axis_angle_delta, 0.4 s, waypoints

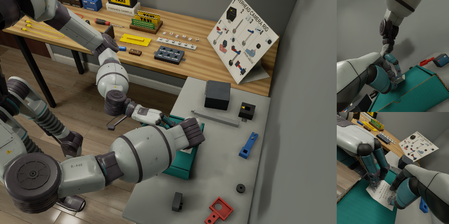R 753 20 86, 1 0 -100, 4 100 0, 19, tips 21 38 153, 29 77 155, 6 78 154. L 670 19 100, 67 -1 -74, -74 8 -67, 0, tips 21 -47 153, 30 -66 154, 5 -66 155. Base. Camera 833 -576 1008, -17 61 -78, 96 27 0

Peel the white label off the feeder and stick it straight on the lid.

right position: 0.0 -0.1 -0.9; rotation: 0.18 0.96 0.23 0.1; gripper: 2.0; thumb: 0.0 -0.1 0.0; index: 0.1 0.2 0.0; middle: 0.0 0.0 0.0
left position: 0.3 0.0 0.1; rotation: -0.23 0.97 -0.01 0.6; gripper: 0.4; thumb: 0.0 0.4 0.0; index: 0.0 -0.4 0.0; middle: 0.0 -0.5 0.0
base: 0.0 0.0 0.0
